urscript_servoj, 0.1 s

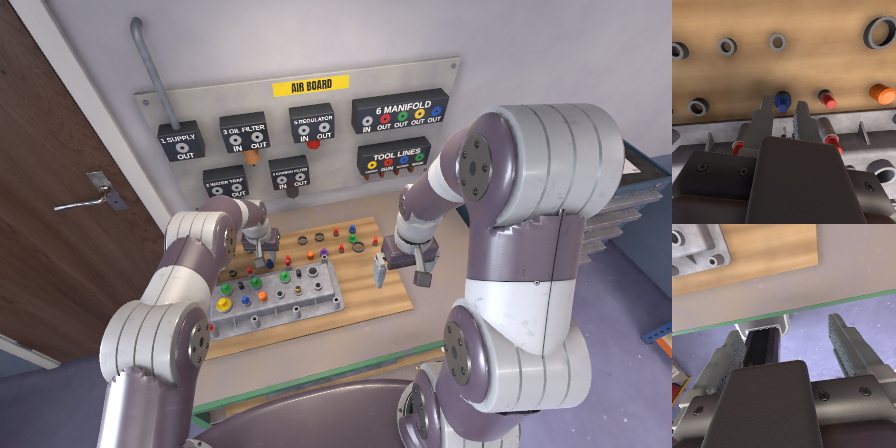R joints 10 6 17 126 0 31 -10, 338 -238 251, 0 0 -100, 0 -100 0, 94. L joints -14 64 20 53 0 36 0, 593 57 63, 13 -3 -99, -24 -97 0, 25. Torso joints 778. Base. Camera 18 -19 850, 63 -15 -76, -23 -97 0
servoj([0.1758, 0.1097, 0.3015, 2.1960, 0.0010, 0.5342, -0.1768]) # right
rq_move(0) # right
servoj([-0.2421, 1.1090, 0.3417, 0.9223, 0.0022, 0.6290, -0.0016]) # left
rq_move(188) # left
set_torso([0.778])
set_base([0.000, 0.000, 0.0000])

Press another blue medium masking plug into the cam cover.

servoj([0.1755, 0.1106, 0.3015, 2.1951, 0.0009, 0.5346, -0.1763]) # right
servoj([-0.2429, 1.1072, 0.3435, 0.9243, 0.0011, 0.6254, -0.0003]) # left
